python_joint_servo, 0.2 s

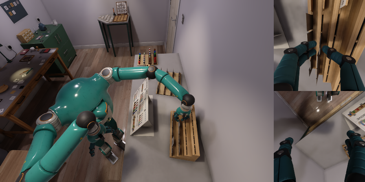R joints 104 57 -50 112 115 -110 -5, 352 -119 366, 0 0 -100, 0 100 0, 126, tips 0 -75 146, 12 74 147, -12 74 147. L joints 95 58 -90 57 -73 83 44, 588 346 158, -4 -2 -100, 89 46 -4, 13, tips 0 15 145, 12 -14 147, -12 -15 147. Torso joints 478. Base. Camera 686 -172 1041, -45 48 -76, 79 61 -8
right.servo_j([1.819, 0.995, -0.881, 1.955, 2.009, -1.921, -0.082])
right.gripper.move(0.126)
right.move_thumb(0.000, -0.075, 0.146)
right.move_index(0.012, 0.074, 0.147)
right.move_middle(-0.012, 0.074, 0.147)
left.servo_j([1.666, 1.014, -1.564, 0.987, -1.279, 1.454, 0.768])
left.gripper.move(0.013)
left.move_thumb(0.000, 0.015, 0.145)
left.move_index(0.012, -0.014, 0.147)
left.move_middle(-0.012, -0.015, 0.147)
torso.move(0.478)
base.move(0.000, 0.000, 0.000)

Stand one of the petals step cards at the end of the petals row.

right.servo_j([1.819, 0.994, -0.882, 1.955, 2.009, -1.921, -0.081])
left.servo_j([1.679, 1.157, -1.579, 1.153, -1.279, 1.444, 0.791])
left.gripper.move(0.014)
left.move_thumb(0.000, 0.016, 0.146)
left.move_index(0.012, -0.015, 0.147)
